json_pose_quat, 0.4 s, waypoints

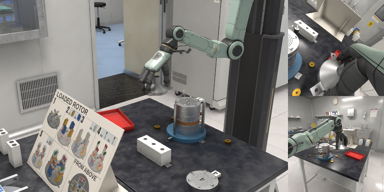R 546 -157 161, 0 1 -100, 98 -18 0, 99, tips 19 0 149, 27 118 150, 5 119 150, -17 114 146. Base. Camera 1739 797 749, -70 -61 -38, -66 76 0
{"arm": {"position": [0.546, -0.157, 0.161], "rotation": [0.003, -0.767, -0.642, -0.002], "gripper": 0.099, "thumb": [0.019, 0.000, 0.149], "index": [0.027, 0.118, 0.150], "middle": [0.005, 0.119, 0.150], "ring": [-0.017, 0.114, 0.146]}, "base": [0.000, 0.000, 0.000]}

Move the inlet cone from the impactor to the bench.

{"arm": {"position": [0.544, -0.175, 0.071], "rotation": [0.000, -0.697, -0.717, 0.000], "gripper": 0.085, "thumb": [0.019, 0.025, 0.149], "index": [0.026, 0.102, 0.152], "middle": [0.005, 0.111, 0.150]}}
